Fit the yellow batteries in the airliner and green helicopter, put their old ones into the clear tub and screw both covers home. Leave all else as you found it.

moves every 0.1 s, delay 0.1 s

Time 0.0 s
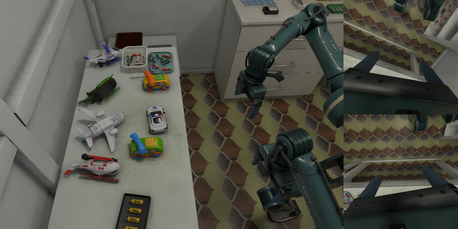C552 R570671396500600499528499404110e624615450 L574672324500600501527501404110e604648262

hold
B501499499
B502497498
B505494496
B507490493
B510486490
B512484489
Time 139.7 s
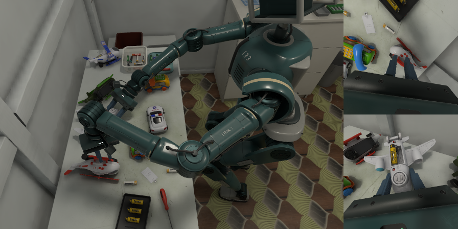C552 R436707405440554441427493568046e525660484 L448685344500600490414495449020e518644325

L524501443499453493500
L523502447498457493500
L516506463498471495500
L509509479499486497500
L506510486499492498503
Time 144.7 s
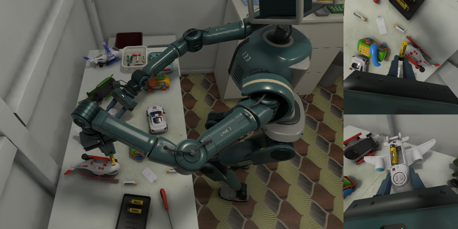C552 R436707405440554441427493568046e525660484 L449682359509600503402510481013e511646334

L481499562506539506500
L481500562505539507500
L481502560505537507500
L481504558504533507500
L484510550503525506500
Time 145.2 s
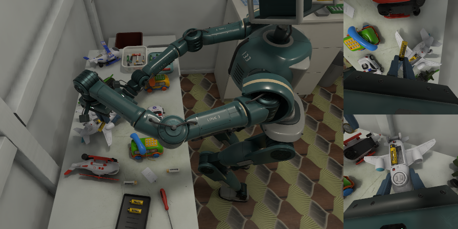C552 R436707405440554441427493568046e525660484 L438683393502600510414497552013e501645356

L488516538502516504500
L493517521501507502500
L497513509
L499507502
L500502500
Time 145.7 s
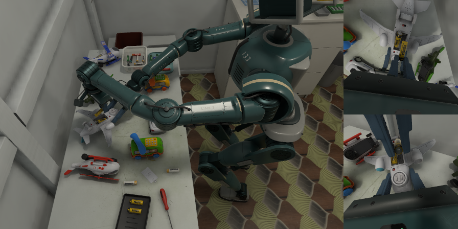C552 R436707405440554441427493568046e525660484 L433690407500599512427492568013e499647366

L500500499500500500500
hold
hold
L501502500
L501504499
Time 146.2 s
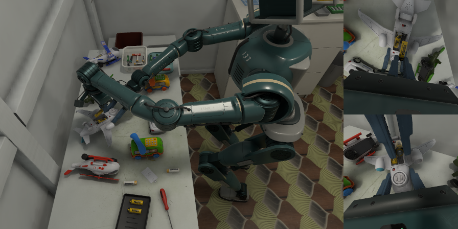C552 R436707405440554441427493568046e525660484 L433690407500599512427492568013e499647366

L501507498500501500500
L501509498
L500509498
L499508499
L498508499
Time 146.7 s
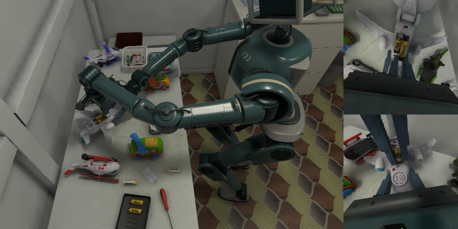C552 R436707405440554441427493568046e525660484 L433694406500599512428492569013e499649364

L498507499
L498505498499500501500
L498503498498500502500
L498501498
L499500498499500501515
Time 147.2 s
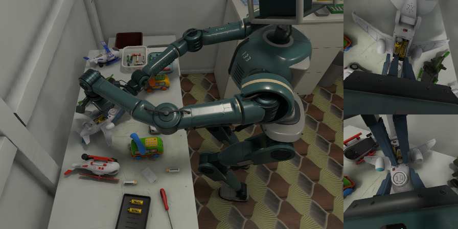C552 R436707405440554441427493568046e525660484 L432697405498599510428492569013e499650365

L499500499499500500507
hold
hold
hold
L500500500
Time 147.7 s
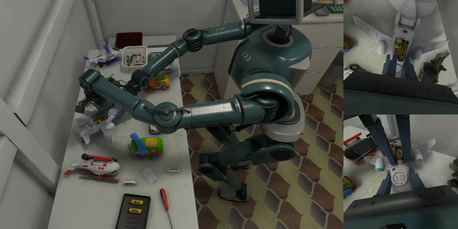C552 R436707405440554441427493568046e525660484 L432697405498600509428492569020e499650365

hold
hold
L501494500
L502489501500500501492
L503489502498499503500
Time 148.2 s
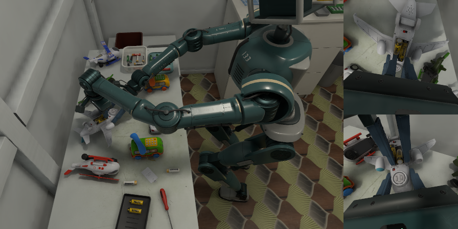C552 R436707405440554441427493568046e525660484 L432695405498600509428492569020e499649364

L503492502495499506500
L503496502492499508495
L502499502491498508500
L501501502492499508497
L500502501493499507500
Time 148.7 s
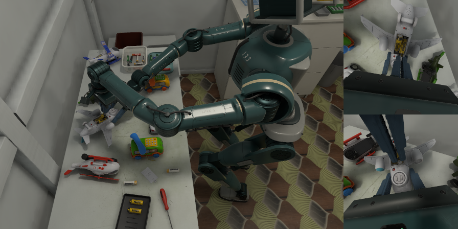C552 R436707405440554441427493568046e525660484 L433693406485599497428491568000e500649361

L499504499496499504500
L498506499
L497506497
L497504497
L497503498
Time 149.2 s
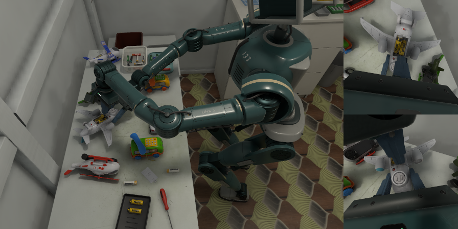C552 R436707405440554441427493568046e525660484 L432695406480598492427491568000e500649361

L497504497
L497504497
L497502497
L496503496
L496503495
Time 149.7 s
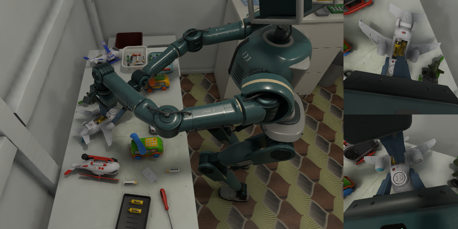C552 R436708405440554441427493568046e525661484 L431696404480598492428491568000e500650361

L497500497500500499500
L498494497502500498500
L498489495504501496500
L498487491506501495500
L496490488506500495500
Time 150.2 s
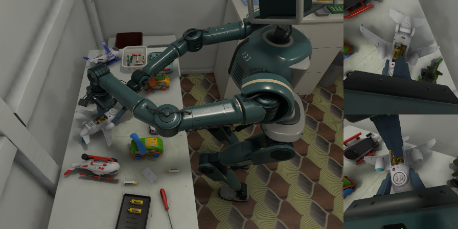C552 R436707405440554441427493568046e525660484 L429694401485599496428492569000e500648361

L494494484505500495500
L494497484505501495500
L494499486505501496500
L496503491
L499506497501500499500
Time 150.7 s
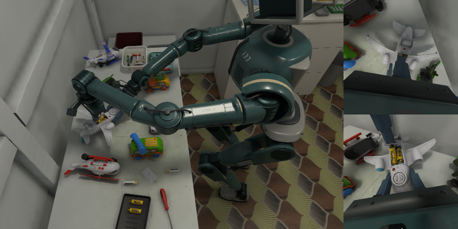C552 R436707405440554441427493568046e525660484 L426692394494600506427491568000e499647362

L501506501
L501505503
L502505502
L502505502
L502505502
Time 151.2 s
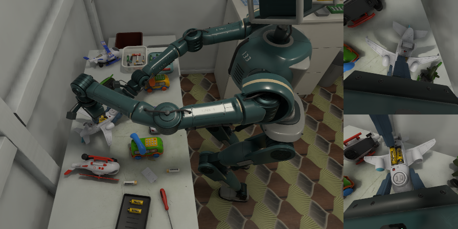C552 R436708405440554441427493568046e525660484 L427694394494600507427491568000e500648362

L502505503
L503504504
L504505504
L502503503499500500500
L501502503498500502500
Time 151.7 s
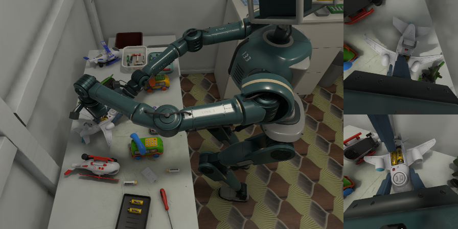C552 R436708405440555441427493568046e525660484 L428697396494600507427491568000e500649361

L501500506495499505500
L501498508493499507500
L501499507494500506500
L502502505497500503500
hold
